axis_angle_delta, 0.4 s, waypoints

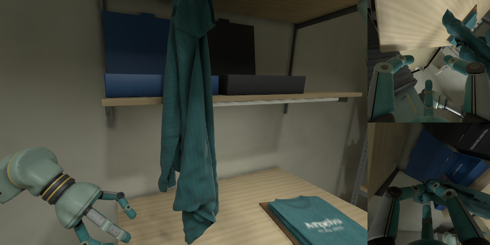R 513 -219 821, 98 0 -17, -17 0 -98, 6, tips 0 -17 143, 8 -3 147, -7 -2 146. L 480 -24 272, -26 -70 -66, 80 -54 26, 70, tips 0 43 147, 37 -21 146, -37 -21 146. Base. Head -21 12. Camera 113 -34 598, 91 -35 -21, -36 -93 0

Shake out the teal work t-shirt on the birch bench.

right position: -0.2 0.0 0.0; rotation: 0.53 -0.83 -0.16 0.1; gripper: 4.0; thumb: 0.0 2.4 -1.4; index: -4.2 -1.7 -4.1; middle: 4.0 -1.7 -3.9
left position: -0.4 -1.3 -1.7; rotation: -0.54 0.51 0.67 17.4; gripper: 7.0; thumb: 0.0 -0.1 -0.1; index: 0.0 0.0 0.1; middle: 0.0 0.0 0.1
